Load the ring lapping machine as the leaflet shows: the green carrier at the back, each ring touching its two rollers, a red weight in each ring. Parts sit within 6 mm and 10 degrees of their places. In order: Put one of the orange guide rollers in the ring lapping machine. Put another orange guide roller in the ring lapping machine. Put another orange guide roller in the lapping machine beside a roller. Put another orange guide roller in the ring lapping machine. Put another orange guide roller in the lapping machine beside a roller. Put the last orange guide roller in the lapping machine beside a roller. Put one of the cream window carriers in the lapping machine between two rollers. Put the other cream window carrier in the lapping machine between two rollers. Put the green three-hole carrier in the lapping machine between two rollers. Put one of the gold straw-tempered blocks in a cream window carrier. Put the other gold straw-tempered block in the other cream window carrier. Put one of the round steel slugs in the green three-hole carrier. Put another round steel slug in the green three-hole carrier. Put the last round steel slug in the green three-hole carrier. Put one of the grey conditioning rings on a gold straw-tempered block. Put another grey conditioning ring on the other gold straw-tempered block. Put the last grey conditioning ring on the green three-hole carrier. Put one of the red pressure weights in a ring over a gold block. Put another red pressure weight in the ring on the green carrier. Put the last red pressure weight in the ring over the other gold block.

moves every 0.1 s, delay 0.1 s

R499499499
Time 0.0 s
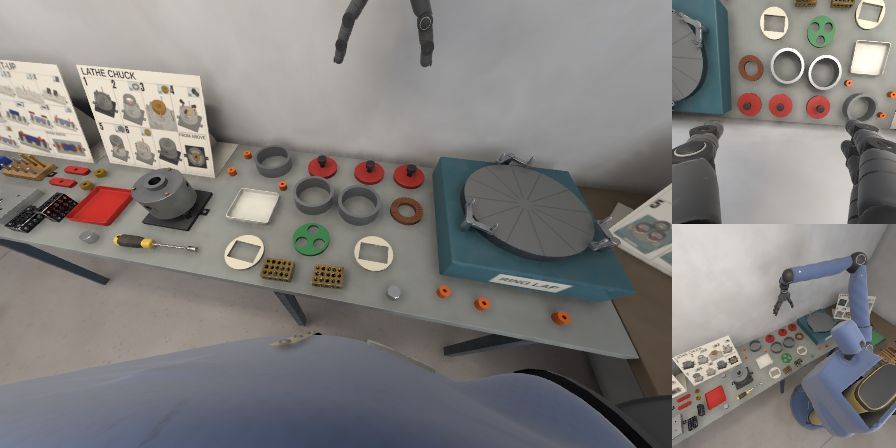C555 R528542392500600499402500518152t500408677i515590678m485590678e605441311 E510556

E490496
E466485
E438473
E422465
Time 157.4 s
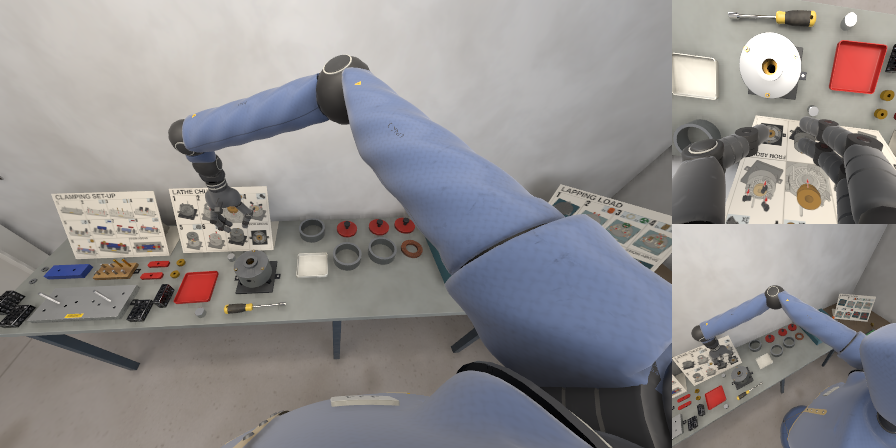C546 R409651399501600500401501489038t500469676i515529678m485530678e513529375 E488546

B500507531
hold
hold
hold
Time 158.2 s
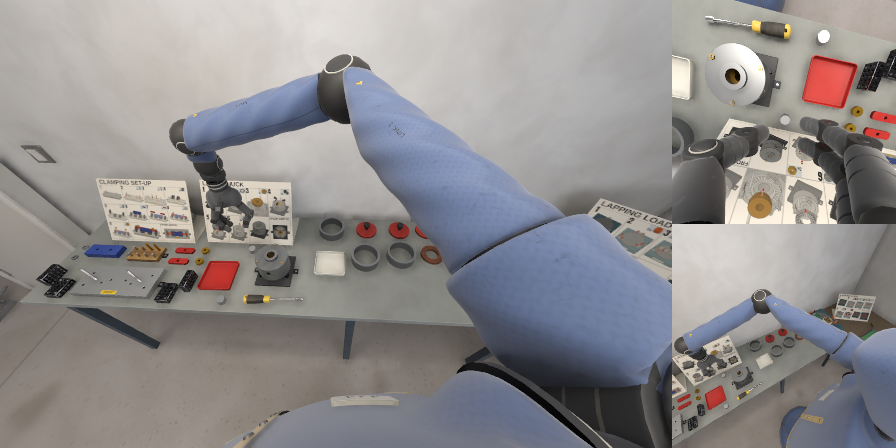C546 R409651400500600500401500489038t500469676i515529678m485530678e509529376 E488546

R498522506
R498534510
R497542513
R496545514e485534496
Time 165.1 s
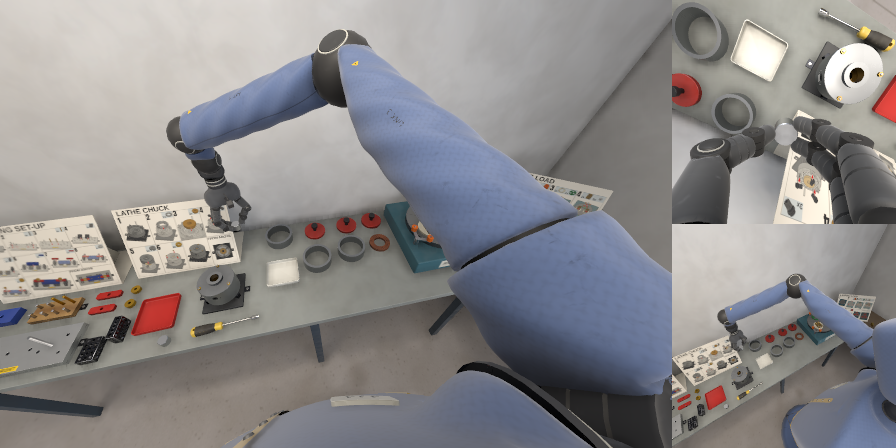C546 R409648400500600500419500442020t500478676i515521678m485520678e508520374 E488546

R514499502
R526500505
R539501509
R547502511e540497512
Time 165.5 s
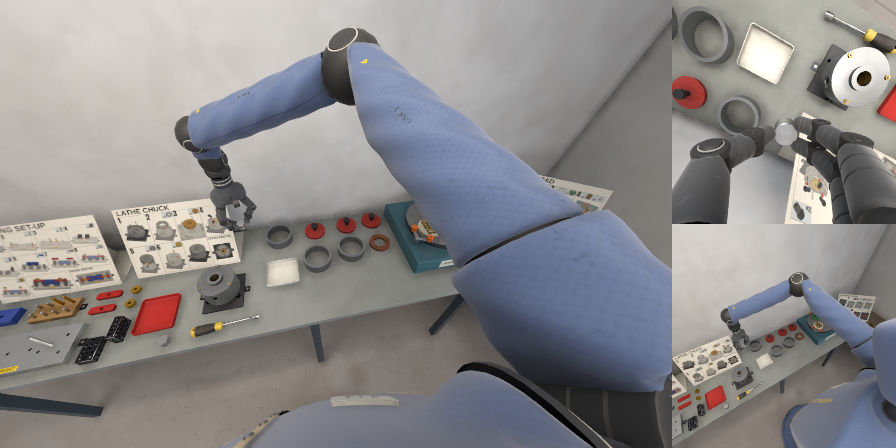C546 R415648401500600500419500442020t500478676i515521678m485520678e513520376 E488546

R551502512e543496511
R552501512e544498510
R552501512e544498508
R551501512e543498506
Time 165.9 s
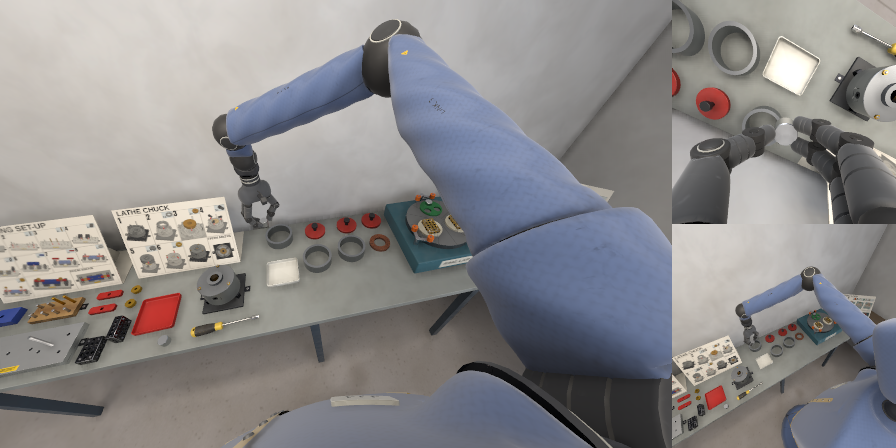C546 R437650406500600500419500442020t500478676i515521678m485520678e533517380 E488546

R551502511e543500505
R551502511e543499503
R551501512e542501502
R551501513e542500500
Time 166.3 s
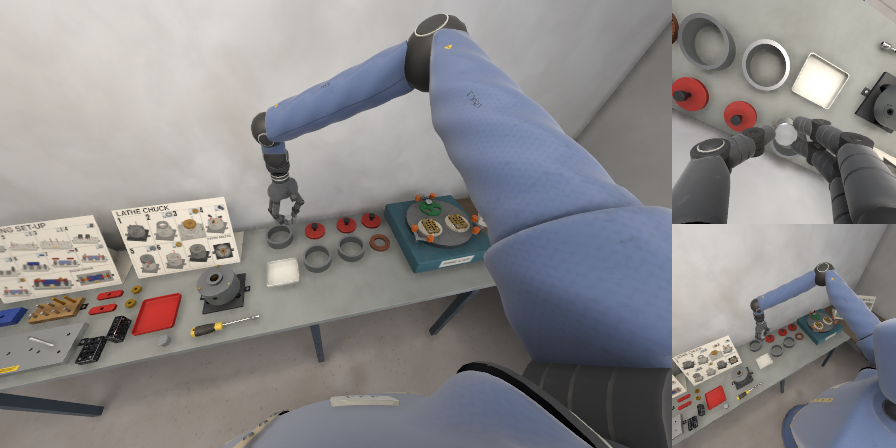C546 R460651412500600500419500442020t500478676i515521678m485520678e553516382 E488546

R552501512e540500499
R551501512e541499497
R551501512e540500496
R551501512e539501495
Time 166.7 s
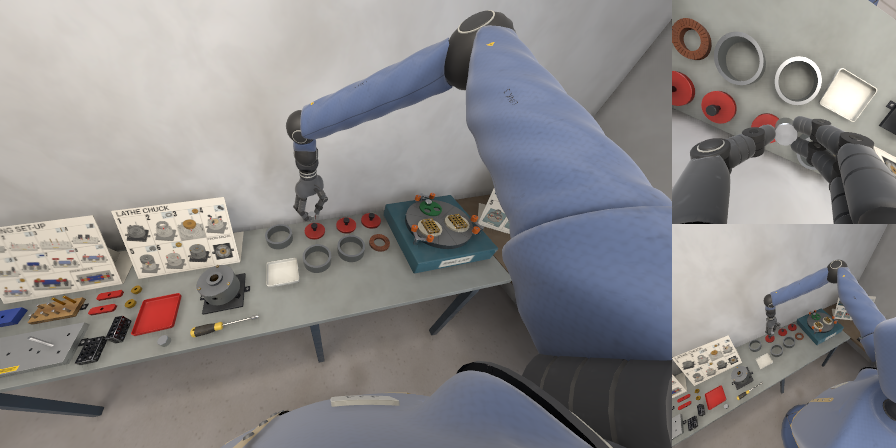C546 R483653418500600500419500442020t500478676i515521678m485520678e572515381 E488546

R551500512e538502494
R551501511
R551501512e545514492
R552500512e545517491
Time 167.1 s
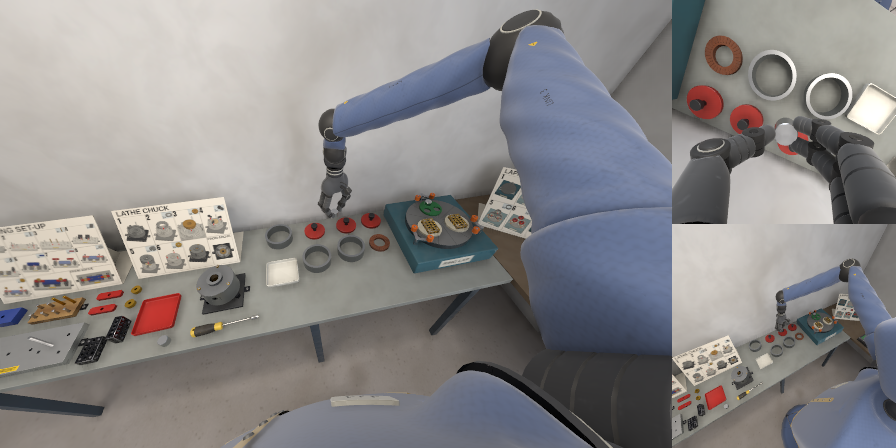C546 R506654423500600500419499442020t500478676i515521678m485520678e591515378 E488546

R552502512e538510490
R551502512e533504489
R550501512
R550500511e535515488
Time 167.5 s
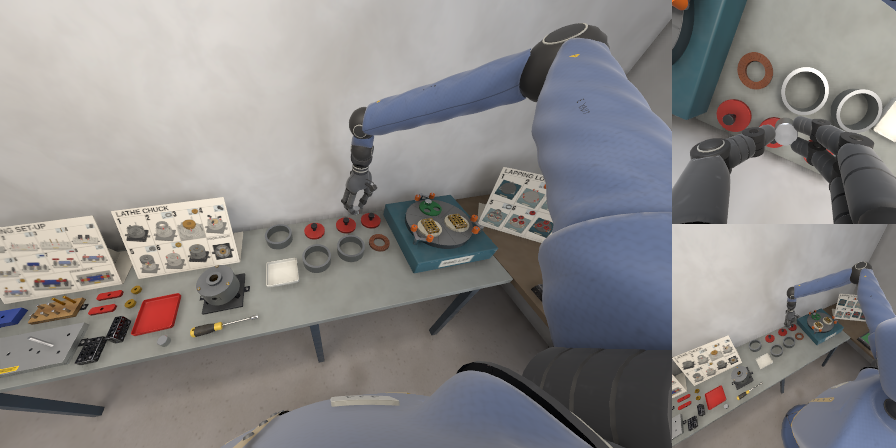C546 R529656429499600500419499442020t500478676i515521678m485520678e608519373 E488546

R552501512e536518487
R553502512e531513487
R551501512e526506487
R551501512e522504488
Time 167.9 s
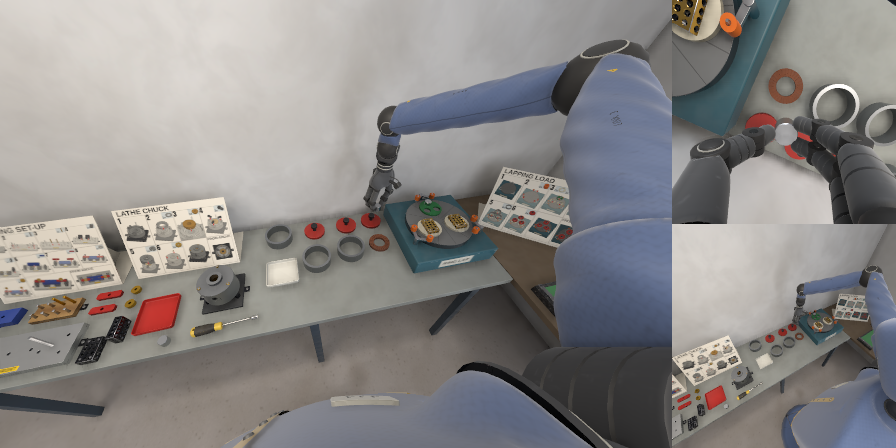C546 R552657435499600499419499442020t500478676i515521678m485520678e624524367 E488546

R550501512e523510488
R551502512e524518488
R552503511
R552503512
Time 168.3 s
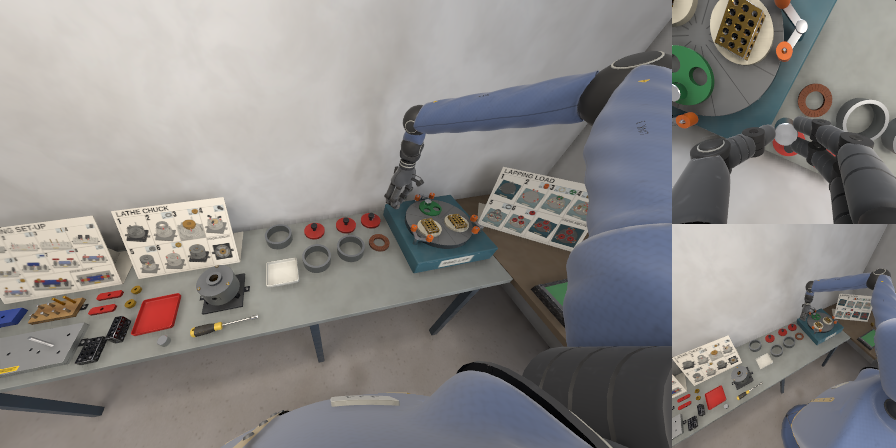C546 R575659440499600499419499442020t500478676i515521678m485520678e635527361 E488546

R551503512
R550503511
R550503511e512515493
R550504512
